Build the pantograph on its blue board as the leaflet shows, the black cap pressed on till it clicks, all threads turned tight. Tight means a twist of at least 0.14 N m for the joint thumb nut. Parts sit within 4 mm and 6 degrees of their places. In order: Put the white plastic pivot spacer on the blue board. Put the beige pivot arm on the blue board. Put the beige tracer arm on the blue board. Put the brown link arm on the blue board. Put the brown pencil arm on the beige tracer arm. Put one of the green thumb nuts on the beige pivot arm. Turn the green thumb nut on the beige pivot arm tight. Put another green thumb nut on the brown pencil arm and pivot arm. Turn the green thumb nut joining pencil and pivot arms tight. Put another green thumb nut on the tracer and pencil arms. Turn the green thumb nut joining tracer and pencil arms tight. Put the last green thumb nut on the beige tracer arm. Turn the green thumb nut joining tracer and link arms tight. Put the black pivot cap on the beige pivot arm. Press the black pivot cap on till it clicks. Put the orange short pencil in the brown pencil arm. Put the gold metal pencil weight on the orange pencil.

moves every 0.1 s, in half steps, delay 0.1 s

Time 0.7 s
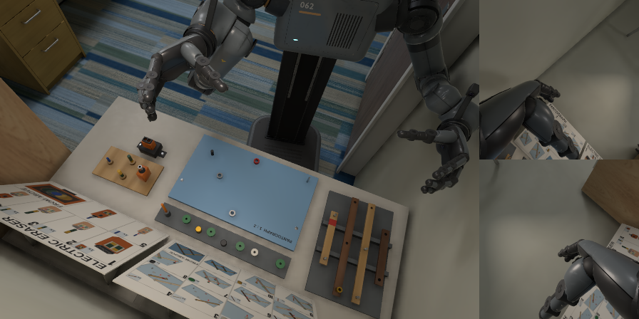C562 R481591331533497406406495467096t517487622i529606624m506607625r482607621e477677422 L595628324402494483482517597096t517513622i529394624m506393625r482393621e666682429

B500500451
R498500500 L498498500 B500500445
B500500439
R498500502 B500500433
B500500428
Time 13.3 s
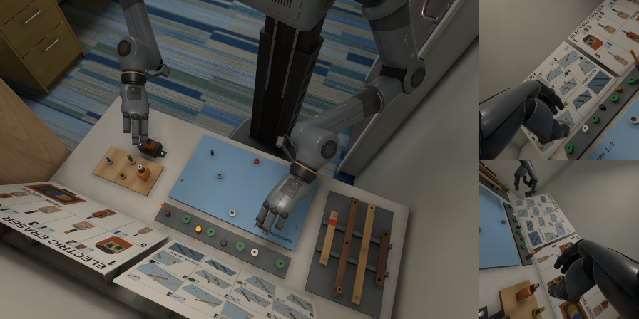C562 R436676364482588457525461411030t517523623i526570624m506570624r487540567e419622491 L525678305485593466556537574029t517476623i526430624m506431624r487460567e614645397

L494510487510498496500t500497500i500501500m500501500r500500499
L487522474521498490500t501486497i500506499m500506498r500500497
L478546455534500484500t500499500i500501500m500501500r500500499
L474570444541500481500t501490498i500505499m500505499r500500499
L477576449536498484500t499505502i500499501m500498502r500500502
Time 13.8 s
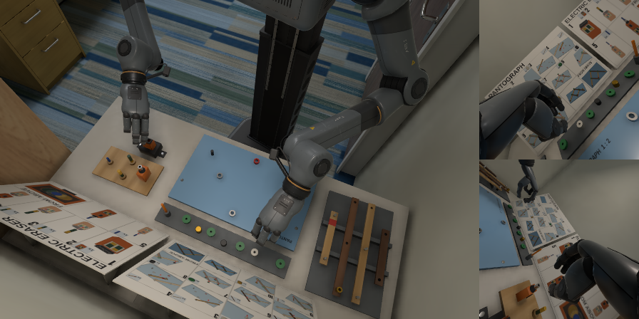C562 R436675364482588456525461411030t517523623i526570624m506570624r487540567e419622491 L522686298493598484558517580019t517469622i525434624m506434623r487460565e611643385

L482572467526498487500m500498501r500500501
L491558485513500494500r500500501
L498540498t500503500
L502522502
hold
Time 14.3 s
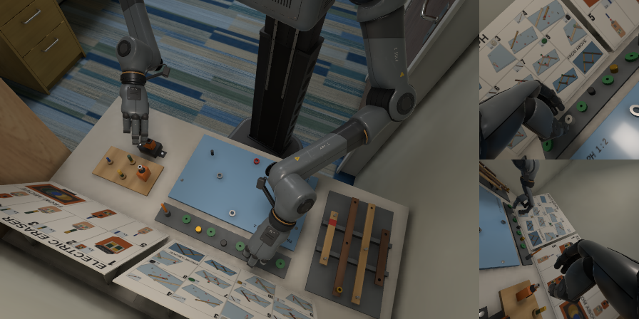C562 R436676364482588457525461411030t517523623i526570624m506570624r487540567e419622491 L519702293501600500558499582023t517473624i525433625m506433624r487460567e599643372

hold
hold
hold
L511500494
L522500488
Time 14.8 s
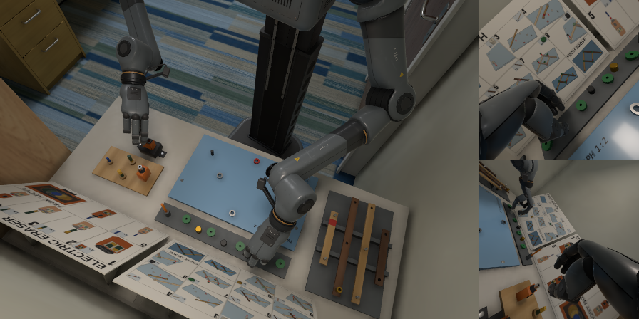C562 R436676364482588457525461411030t517523623i526570624m506570624r487540567e419622491 L519702293500600500558500582024t517474623i525433625m506433624r487460567e599643373

L519500491
hold
hold
hold
L511500494
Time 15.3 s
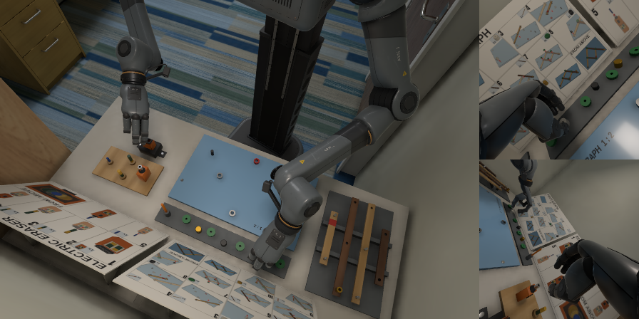C562 R436676364482588457525461411030t517523623i526570624m506570624r487540567e419622491 L522702291500600500558500582024t517474623i525433625m506433624r487460567e601642372

L522500488
L517500491
L506500497
hold
L500500500
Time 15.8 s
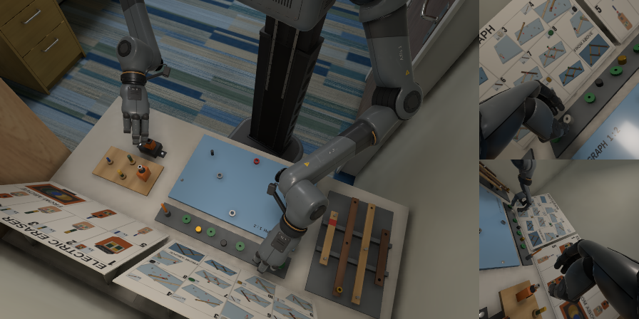C562 R436676364482588457525461411030t517523623i526570624m506570624r487540567e419622491 L525702289500600500558500582024t517474623i525433625m506433624r487460567e602641372

L500502500
L497516494502500500500
L494532491
L493540493
L495536497
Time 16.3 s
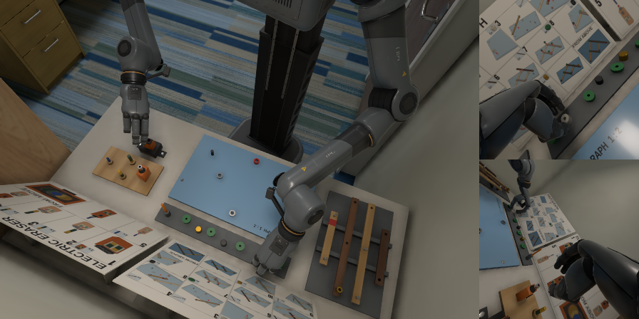C562 R436676364482588457525461411030t517523623i526570624m506570624r487540567e419622491 L524707288501600501558499582024t517474623i525433625m506433624r487460567e600642371

L500520500
L500506500
hold
hold
Lt500497500i500504500m500503500
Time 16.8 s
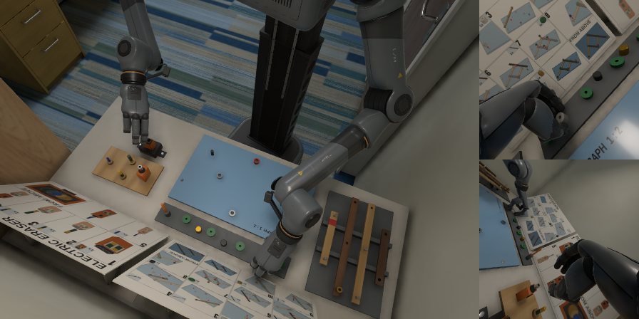C562 R436676364482588457525461411030t517523623i526570624m506570624r487540567e419622491 L524711288501600501558499582024t517474623i525433625m506433624r487460567e598643371

Lt500495500i499506500m500505500
Li499506500m500505500
Lt500496500i499506500m500505500
Lt500501500i500502499m500505500
Li500501499m500505500
Lm500505500
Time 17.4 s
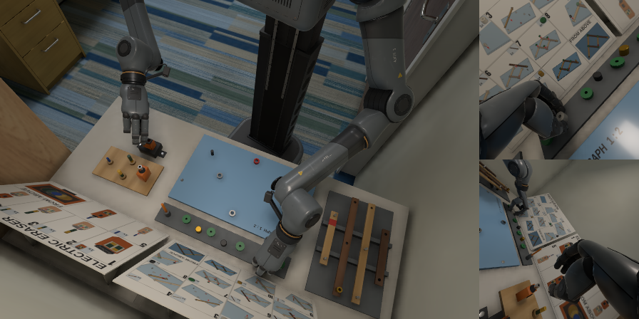C562 R436676364482588457525461411030t517523623i526570624m506570624r487540567e419622491 L524711288500600501558499582014t516470624i525439625m506440625r487460567e598643371

Lt501497500i500501500m500500499
Lt501492498i500504499m500501499r500500499
Lt501491498r500500497
L500496500m500502499
L500476500t500492498i500506498m500503498r500500497
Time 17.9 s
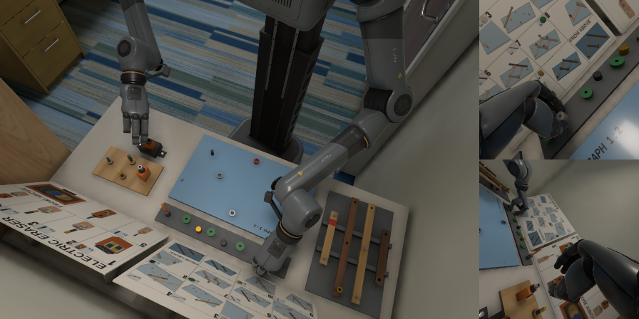C562 R436676364482588457525461411030t517523623i526570624m506570624r487540567e419622491 L524711288501600501558499582012t517469623i525439625m506442624r487460565e598643371

L503452506500498500500t501491498m500504498r500500497
L517440528500492500500t501489497i499507498r500500497
L533442553500484500500m500504499r500500497
L546462577500476500500t502487497i499508498r500500497e558502565
L556482592500472500500t502486496i499509497m500505498
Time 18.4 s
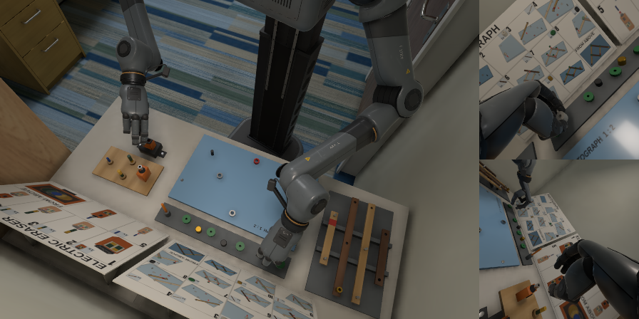C562 R436676364482588457525461411030t517523623i526570624m506570624r487540567e419622491 L528699293500600500553499585011t516468623i525439625m506443624r487460561e605642376

L559496595500470500500t502486496i499510497r500499498
L559500595500468500500
L557502596502468500500m500505498r500499499
L557502598502470500500
L557502598500470500500r500499499e525484609
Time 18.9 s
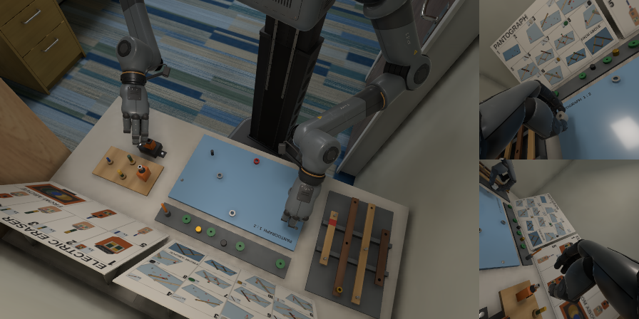C562 R436676364482588457525461411030t517523623i526570624m506570624r487540567e419622491 L543697318500600500527500596010t516468623i525439625m506444624r487459558e618643402

L557502596500470498500e521476608
L554502588502472498500
L546504577502476500500
L532510555500482500500
L520514535500488500500
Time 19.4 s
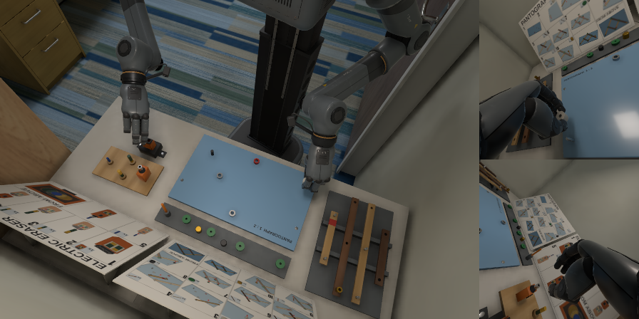C562 R436676364482588457525461411030t517523623i526570624m506570624r487540567e420622491 L558697343500600500502500600010t516468623i525439625m506444624r487458557e622637430

L511510516
L503504506
L500502500
hold
hold
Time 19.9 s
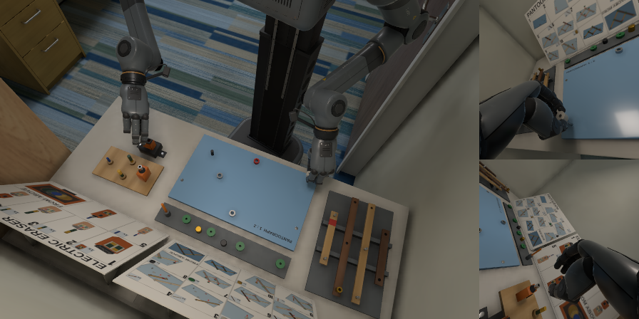C562 R436676364482588457525461411030t517523623i526570624m506570624r487540567e420622491 L561699347500600500496500600010t516468623i525439625m506444624r487458557e622635436

L504502501
L506506501
L506510501
L502510500500500498500i499510496m500503499r500499500
L500510500
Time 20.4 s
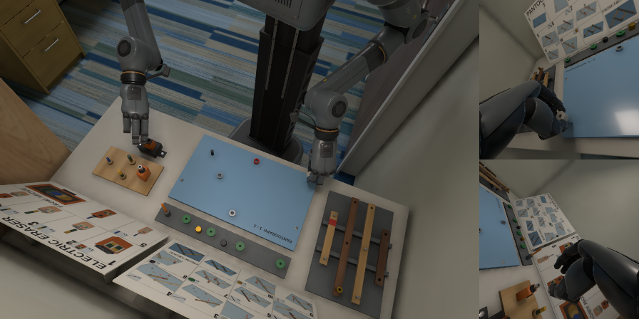C562 R436676364482588457525461411030t517523623i526570624m506570624r487540567e420622491 L562700348500600500496500600010t516468623i525439625m506444624r487458557e622635436

L500510500
L500510500
L500510500
L500512502
L500510502
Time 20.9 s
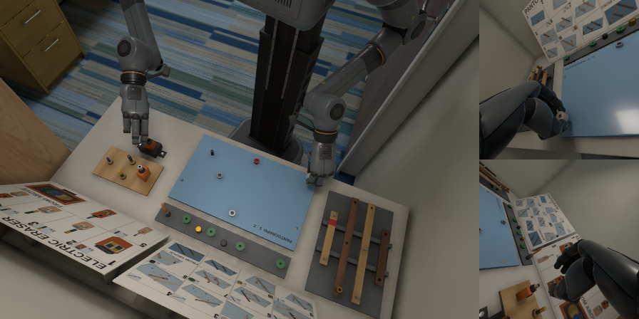C562 R436676364482588457525461411030t517523623i526570624m506570624r487540567e420622491 L562703347501600500496500600010t516468623i525440625m506444624r486457557e621636436

L500510500
L500510500
L500510500e505500493
L500510500e505500493
L500510500e500502498
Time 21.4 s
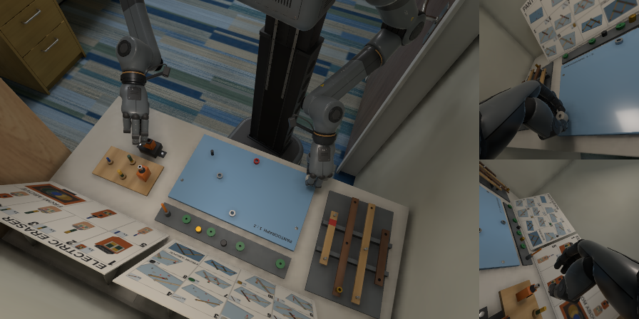C562 R436676364482588457525461411030t517523623i526570624m506570624r487540567e420622491 L562706348501600500496500600010t516468623i525439625m506444624r486457557e621636436

L500510500
L500510500
L500510500
L500510500
L500510500
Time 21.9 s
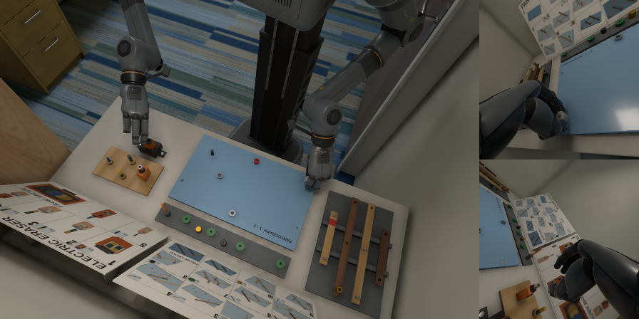C562 R436676364482588457525461411030t517523623i526570624m506570624r487540567e420622491 L562709348501600500496500600010t516468623i525439625m506444624r486457557e620637435

L500508500
hold
hold
L500500500t502491497i499507498m500502499
L500500500500498500500t500498500i500502500m500501500
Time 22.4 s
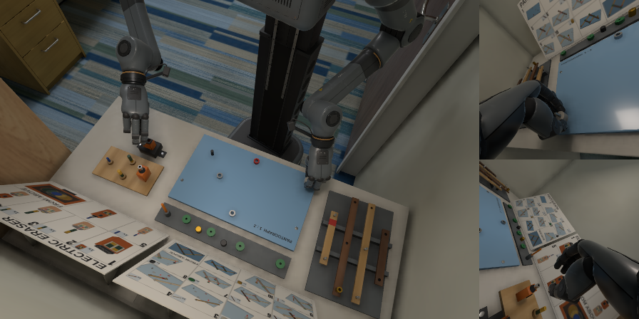C562 R436676364482588457525461411030t517523623i526570624m506570624r487540567e420622491 L562710348501600500496500600010t516468623i525440625m506444624r486457557e620637435

Lt500501500i500499500m500499500
L500498500500502500500t500501500i500499500m500498500
L500496500t500501500i500498500m500498500
L500494500t500502500i500498500m500497500
L500484500t500507500i501493500m500490500r500501502
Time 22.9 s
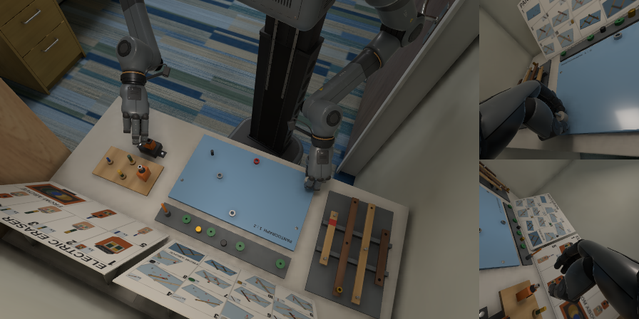C562 R436676364482588457525461411030t517523623i526570624m506570624r487540567e420622491 L562709348501600500497500600015t516470624i525437625m506441624r486457557e620637435

L500470500t501507500m500489500r500501505
L505450493500494500500t501504500m500492500r500501505
L512440478500486500500m500497500r500501505
L531452444502468500500r500501505e484524476
L548474413500450500500r500501504e462548454
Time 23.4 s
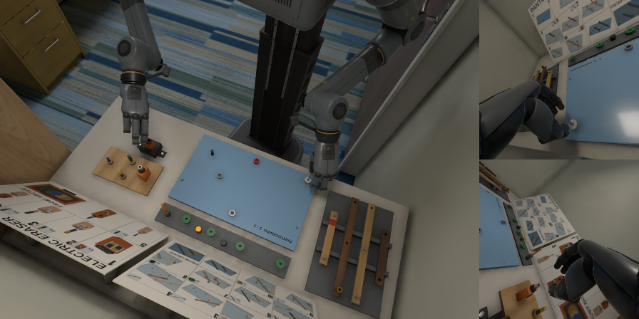C562 R436676364482588456525461411030t517523623i526570624m506570624r487540567e420622491 L564698344501600500489500599030t517477624i526431625m506430624r487459563e621636436

L555490397500440500500e445560440
L559498393500436500500e437560428
L559500394500436498500e436552414
L557500395500436498500e437544403
L557500395500436498500e437532395
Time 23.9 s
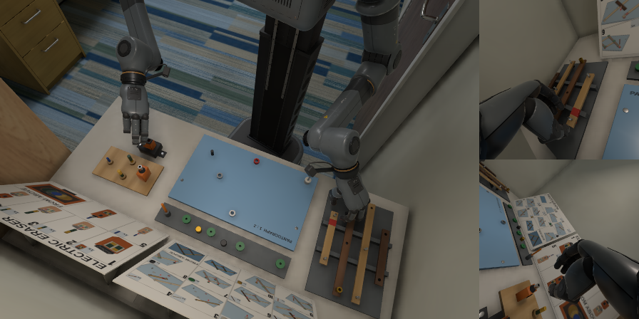C562 R436676364482588457525461411030t517523623i526570624m506570624r487540567e420622491 L579696317500600501437499578030t517477624i526430625m506430624r487459566e607650419

L555500397500438498500e441518390
L551502408500444498500e450504397
L543506422500454498500
L530516448498468498500
L518522473498482498500
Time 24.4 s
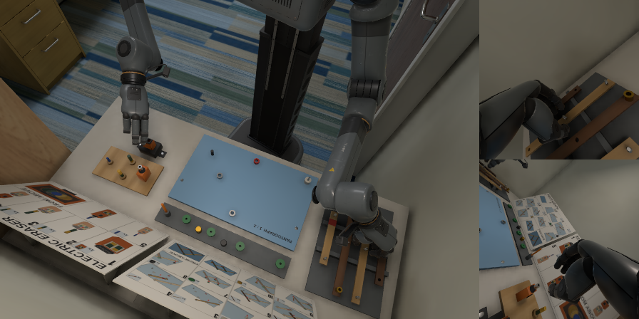C562 R436676364482588457525461411030t517523623i526570624m506570624r487540567e420622491 L592697293499600502408499538030t517477624i526430625m506430624r487459566e593654392

L508516488
hold
hold
L498516502t500497500i500503500m500502500
L497532505m500501500
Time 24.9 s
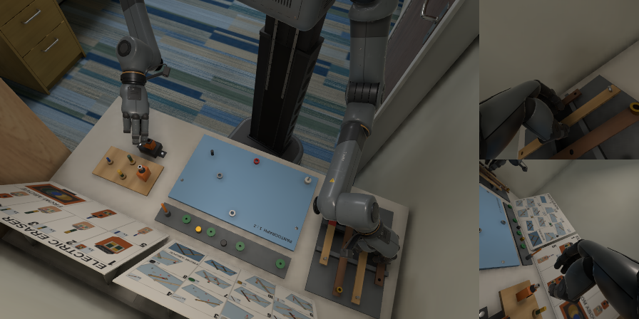C562 R436676364482588457525461411030t517523623i526570624m506570624r487540567e420622491 L593700291500600501406500534029t517476624i526430625m506430624r487459566e590653387

L499536504t501491498i500505499m500503499r500500499
L500530500t500498500i500501500m500501500r500500501
L500518500t500501501i500499500
Lt500503501
hold
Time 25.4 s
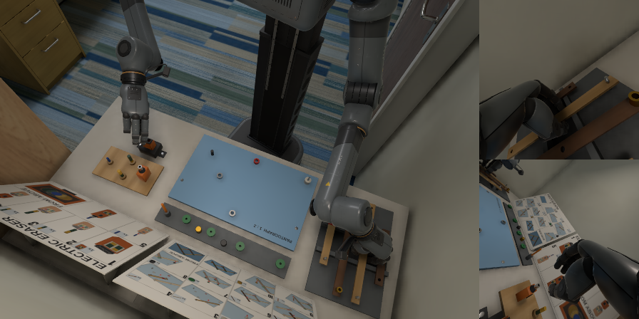C562 R436676364482588457525461411030t517523623i526570624m506570624r487540567e420622491 L593708292500600501406500534023t517473624i525433625m506433624r487459567e589654388

hold
Lt500494500i499505500m500504500
hold
Lt500494500i499506500m500505500
Lt500499499i500502499m500501500
Lt501491497i500505498m500503498r500500498
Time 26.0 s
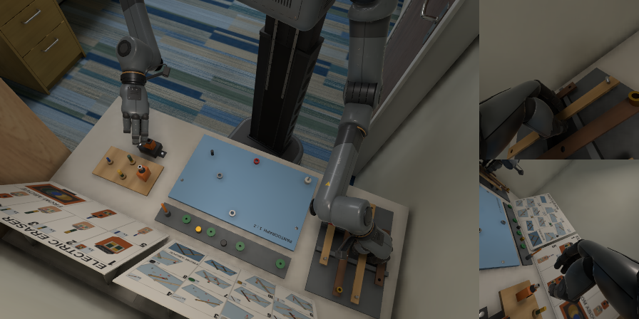C562 R436676364482588457525461411030t517523623i526570624m506570624r487540567e420622491 L593708292500600501406500534017t517470624i525437625m506436625r487459567e589654388

Lt502483494i499508497m500506497r500500497
Lt502478493i499511497m500509497r500500497
Lr500500497
L500486500r500500497
L500460500m500509496r500500497
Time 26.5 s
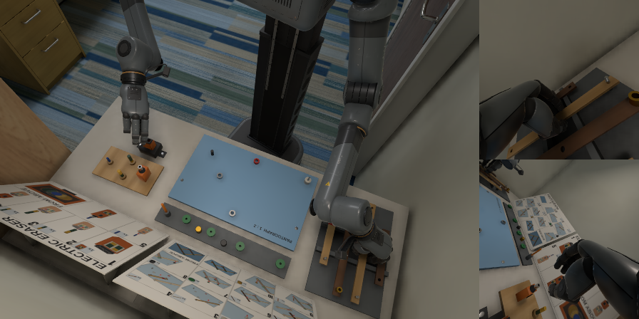C562 R436676364482588457525461411030t517523623i526570624m506570624r487540567e420622491 L593708292500600501406500534014t517468623i525437625m506436625r487459563e589654388

L485440509500506500500r500500497
L462434525500514500500
L436448541500522500500r500499497e508508535
L418474553500528500500e505508542
L411492558502530500500e502508546
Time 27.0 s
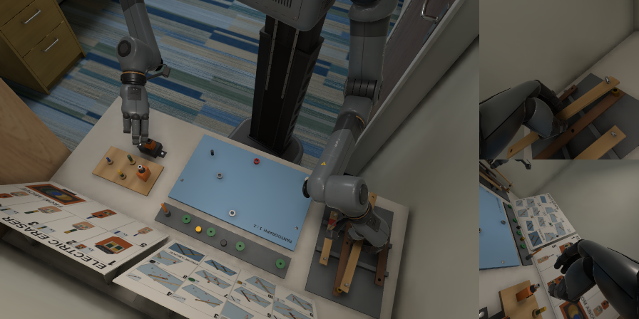C562 R436676364482588457525461411030t517523623i526570624m506570624r487540567e420622491 L583694298500600500411500545014t516468623i525437625m506436624r487459558e591655393

L409500558502532500500i499511496r500499498e497508543
L409502558500532500500e497508541
L409502558500530500500e498506537
L407500561502532502500e497504529
L409500558502532502500e496502525
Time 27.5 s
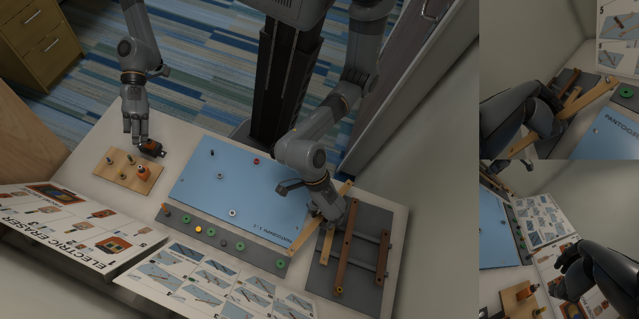C562 R436676364482588457525461411030t517523623i526570624m506570624r487540567e420622491 L558693313501600500428501569014t516468623i525437625m506436624r486457556e591657404

L409500558500532500500e496502521
L409502558500532500500e493502517
L412508556502530502500e490502514
L421518550502526502500e491502510
L442528538500520502500
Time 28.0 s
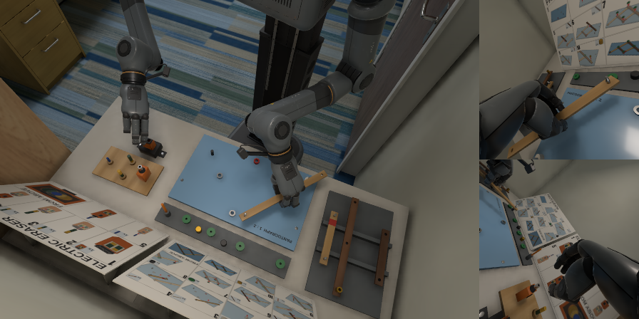C562 R436676364482588457525461411030t517523623i526570624m506570624r487540567e420622491 L534694329501600501451500587014t516468623i525437625m506436624r486457556e589657409

L471538519
L493536505
hold
L502504500500502500500
Lt504480493
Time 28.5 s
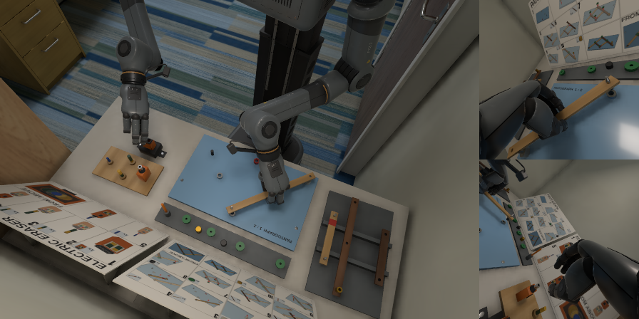C562 R436676364482588457525461411030t517523623i526570624m506570624r487540567e420622491 L528701333501600500457500590014t516468623i525437625m506436624r486457556e588657411

hold
hold
L502504502500498500500
L502508502
L500510502
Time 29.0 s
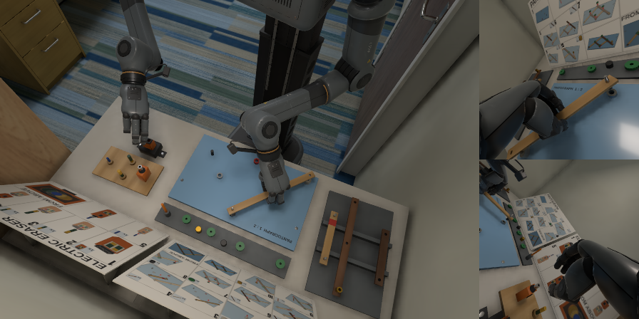C562 R436676364482588457525461411030t517523623i526570624m506570624r487540567e420622491 L528702333501600500457500590014t517468623i525437625m506437624r486457556e588657411

L500508502
L500506500
L500504500
L500502498
L500504500
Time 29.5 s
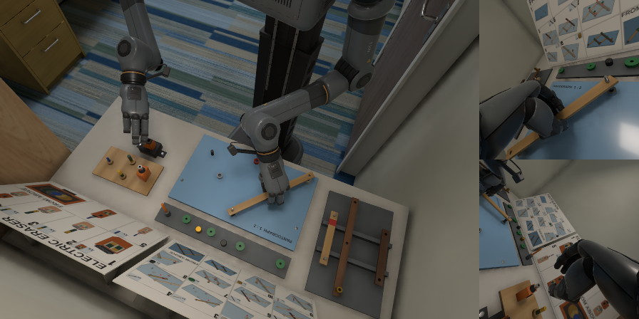C562 R436676364482588457525461411030t517523623i526570624m506570624r487540567e420622491 L528704333501600500456500590014t517468623i525437625m506437624r486457556e588657411

L500506500
hold
hold
L500494500
L500486500
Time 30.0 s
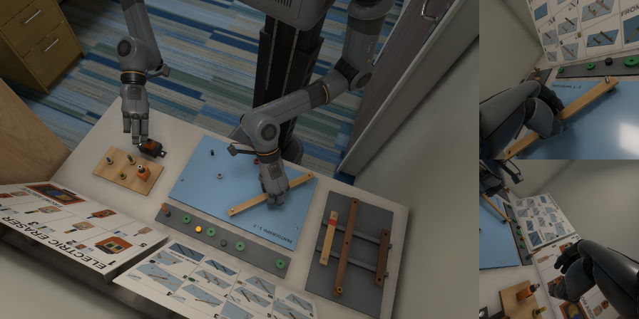C562 R436676364482588457525461411030t517523623i526570624m506570624r487540567e420622491 L528705333501600500457500590014t517468623i525437625m506437624r486457556e588657411

L500488500
hold
hold
L500500500498500498500
L500500500498502498500
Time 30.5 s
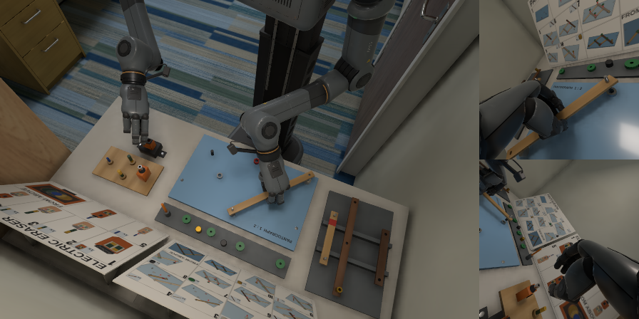C562 R436676364482588457525461411030t517523623i526570624m506570624r487540567e420622491 L528703333501600500456500590014t517468623i525437625m506437624r486457556e588657411

L500502500496504501500t502480493m500508497
L500504500496504501500
L502504500
L500504500
L498504500
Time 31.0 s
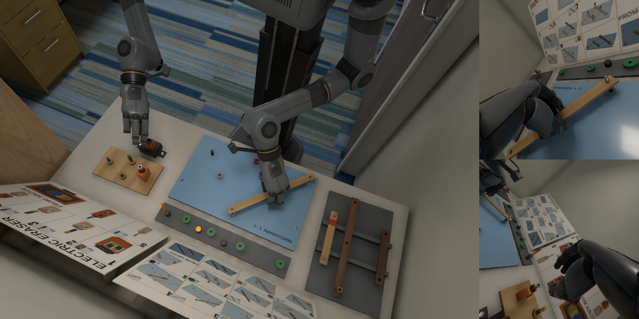C562 R436676364482588457525461411030t517523623i526570624m506570624r487540567e420622491 L528704333501600498459503591014t517468623i525437625m506437624r486457556e589657411

L498502498
hold
L502500498
hold
L502500500
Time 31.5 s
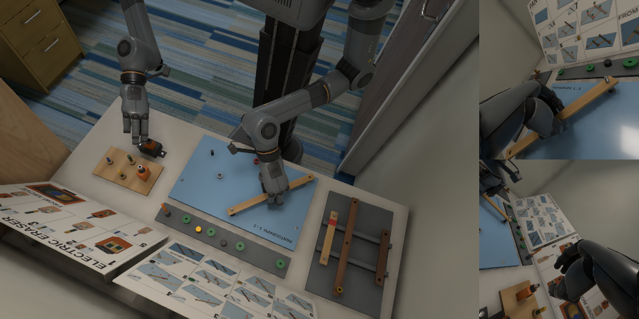C562 R436676364482588457525461411030t517523623i526570624m506570624r487540567e420622491 L528704332501600498459503591014t517468623i525437625m506437624r486457556e589657411

L502500502
hold
L502500502
L500500502
L498500502
L496500501
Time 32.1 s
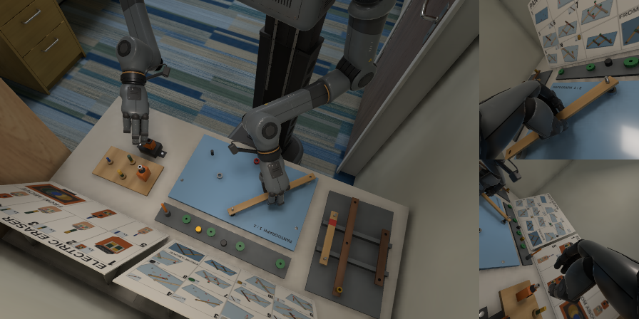C562 R436676364482588457525461411030t517523623i526570624m506570624r487540567e420622491 L529704333501600497459503591014t517468623i525437625m506437624r486457556e590657412

hold
L500502498
L502506498
hold
hold
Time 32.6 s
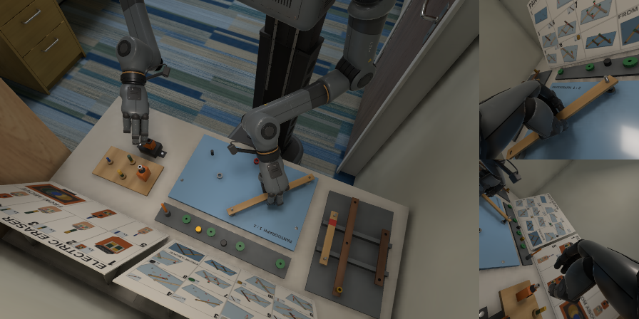C562 R436676364482588457525461411030t517523623i526570624m506570624r487540567e420622491 L528705333501600498459503591014t517468623i525437625m506437624r486457556e589657412

hold
hold
L500502502500500502500
hold
L500504502
L500504500
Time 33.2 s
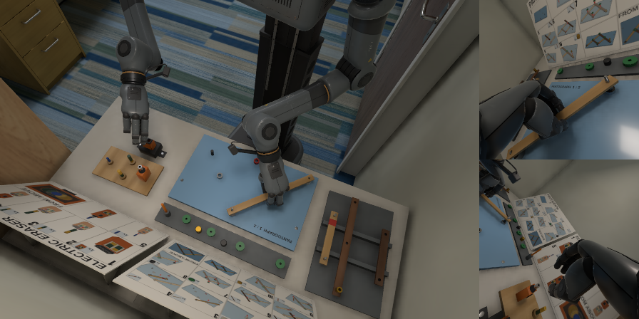C562 R436676364482588457525461411030t517523623i526570624m506570624r487540567e420622491 L528706333500600498458502591014t517468623i525437625m506437624r486457556e590657412

L500504500
L498504498
L500508500
L500508500
L500510500
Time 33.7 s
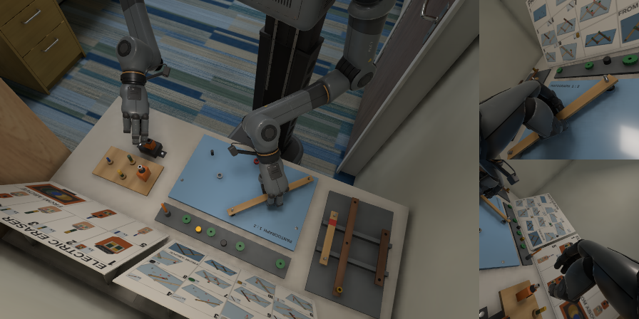C562 R436676364482588457525461411030t517523623i526570624m506570624r487540567e420622491 L528707333501600498458502591014t517468623i525437625m506437624r486457556e589657412

L500508500
L500500500
hold
hold
hold
hold
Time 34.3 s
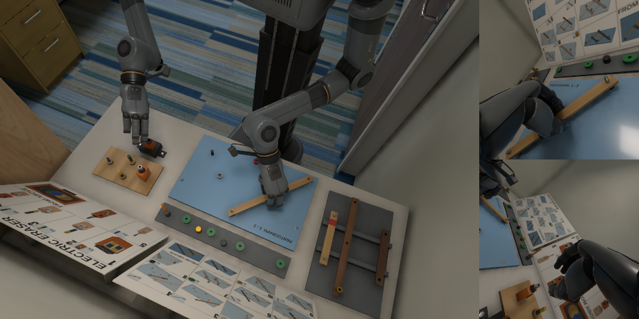C562 R436676364482588457525461411030t517523623i526570624m506570624r487540567e420622491 L528708333501600498458502591014t517468623i525437625m506437624r486457556e589657412

hold
Lt502482494
Lt501491498i500505499m500504499
L500500500500498500500t500501500i500499500m500499500
hold
L500500500500502500500t500501500i500498500m500498500
L500498500t500502500i500498500m500498500
L500494500t500503500i500497500m500497500
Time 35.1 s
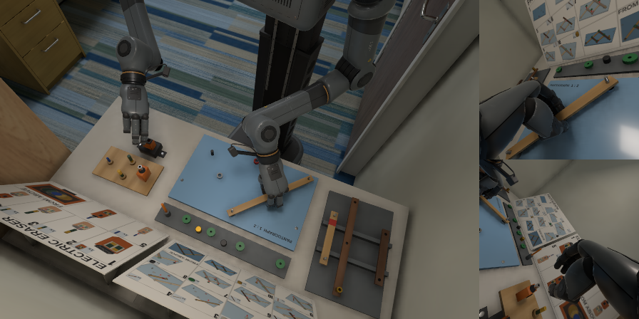C562 R436676364482588457525461411030t517523623i526570624m506570624r487540567e420622491 L528708333501600498459502591019t517470624i525435625m506434624r486457556e589657412

L500482500t500506500i500496500m500496500r500501504
L502470500500498500500m500498500r500502506
L513458492500494500500t500503500m500499500r500502508
L529452481502486500500
L556464460502470500500r500500504
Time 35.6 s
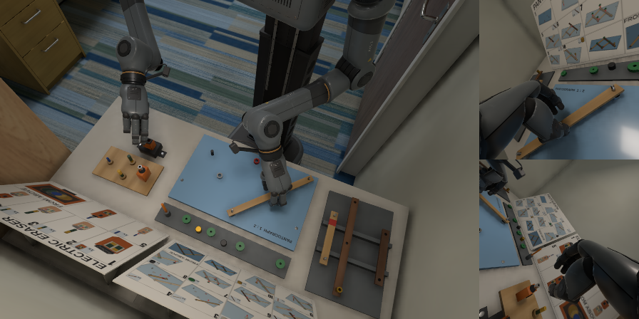C562 R436676364482588457525461411030t517523623i526570624m506570624r487540567e420622491 L530700332501600498456502590029t517476624i526430625m506431624r487460563e589657412

L579482442502456500500e486502480
L592494433502450500500e487502472
L596498433500448500500r500500501e484502466
L594500433500450500500e481502461
L590500436502452500500e482500454
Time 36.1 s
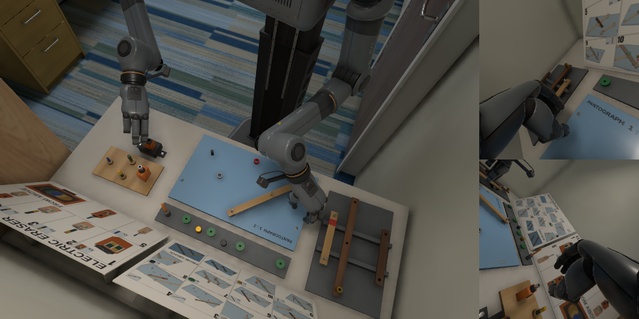C562 R436676364482588457525461411030t517523623i526570624m506570624r487540567e420622491 L553697316500600500423500564029t517476624i526430625m506431624r487460566e586658407

L582502443502456500500e484496452
L569506452500464498500
L545514468500476498500
L524522484500486498500
L509516494
